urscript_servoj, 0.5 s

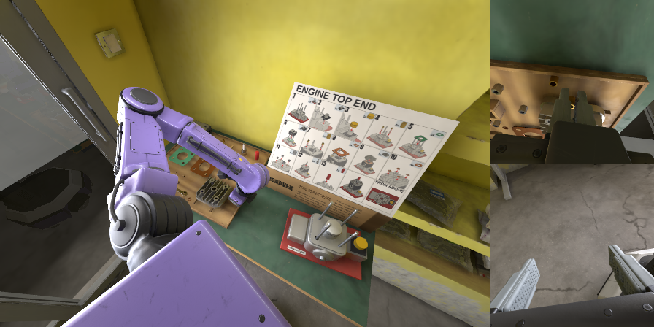R joints 17 27 53 52 -59 -52 37, -100 -287 486, -82 0 -57, 0 100 0, 94. L joints 123 71 28 137 -80 -98 20, 307 334 867, -9 33 -94, -97 -25 0, 10. Torso joints 776. Base. Head 48 50. Camera 102 57 1488, 43 47 -77, 74 -68 0
servoj([0.2888, 0.4696, 0.9184, 0.9048, -1.0325, -0.9035, 0.6438]) # right
rq_move(0) # right
servoj([2.1531, 1.2417, 0.4806, 2.3946, -1.3969, -1.7093, 0.3506]) # left
rq_move(228) # left
set_torso([0.776])
set_base([0.000, 0.000, 0.0000])
set_head([0.8292, 0.8719])

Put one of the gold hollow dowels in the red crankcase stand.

servoj([0.2816, 0.4629, 0.9232, 0.8886, -1.0275, -0.9061, 0.6356]) # right
servoj([2.1779, 0.8626, 0.7782, 2.4555, -1.1377, -1.7099, 0.2527]) # left
rq_move(255) # left
set_torso([0.778])
set_base([0.000, 0.000, -0.0003])
